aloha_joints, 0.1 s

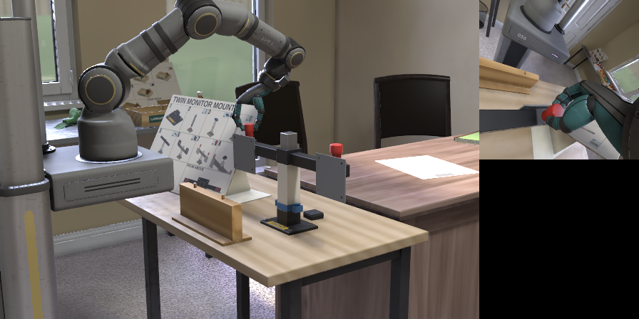R joints 33 48 42 78 -4 90 -133, 454 11 228, 0 0 -100, -76 64 0, 20, tips 13 23 104, 19 56 105, 5 56 104. Torso joints 589. Base. Camera -487 -1387 514, 53 82 -22, 84 -55 -2
[0.570, 0.842, 0.729, 1.358, -0.075, 1.579, -2.325, 0.25, 0.013, 0.023, 0.104, 0.019, 0.056, 0.105, 0.005, 0.056, 0.104, 0.589, 0.000, 0.000, 0.000]

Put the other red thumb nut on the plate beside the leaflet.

[0.570, 0.835, 0.732, 1.358, -0.072, 1.584, -2.322, 0.06, 0.014, 0.042, 0.098, 0.018, 0.045, 0.102, 0.005, 0.047, 0.101, 0.589, 0.000, 0.000, 0.000]
